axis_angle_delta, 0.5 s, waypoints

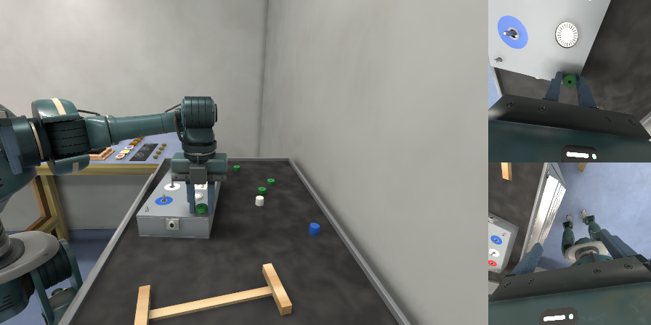R 284 52 1300, 0 0 -100, 0 -100 0, 110. L 375 387 1156, 0 0 -100, 67 75 0, 29. Base. Camera 778 105 1457, -65 66 -37, 70 71 3

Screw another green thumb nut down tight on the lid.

left position: -0.4 2.1 3.1; rotation: -0.30 -0.57 0.76 7.1; gripper: 3.6
base: 0.0 0.0 0.0
